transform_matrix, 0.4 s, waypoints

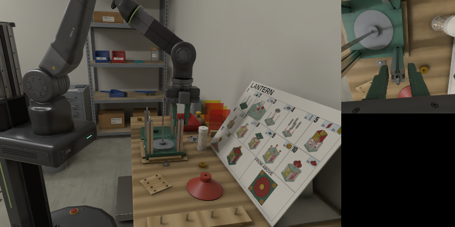R 559 23 139, 0 0 -100, 91 42 0, 30. Base. Camera 688 -660 406, -22 92 -32, 97 24 3
matrix: -0.423 0.906 -0.004 0.559 0.906 0.423 0.000 0.023 0.001 -0.004 -1.000 0.139; gripper: 0.030
base: 0.000 0.000 0.000

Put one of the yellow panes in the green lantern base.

matrix: -0.423 0.906 -0.003 0.560 0.906 0.423 0.000 0.023 0.001 -0.003 -1.000 0.152
